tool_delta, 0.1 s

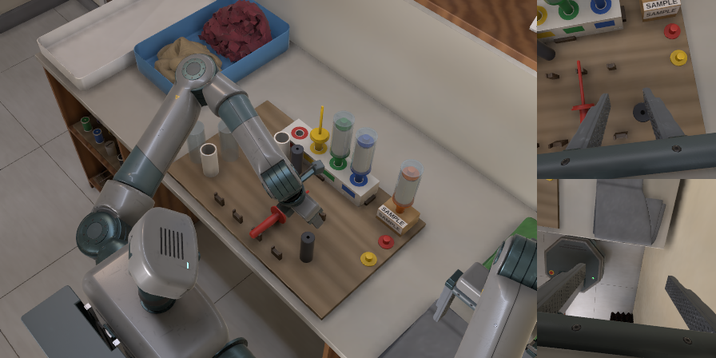R 342 984 403, 0 100 0, 68 0 -74, 128. L 100 1295 866, 29 92 27, 67 0 -74, 53. Base. Camera 1461, 0 80 60, 100 0 0

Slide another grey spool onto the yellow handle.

R500500500 L477524500500494499500 B500500500
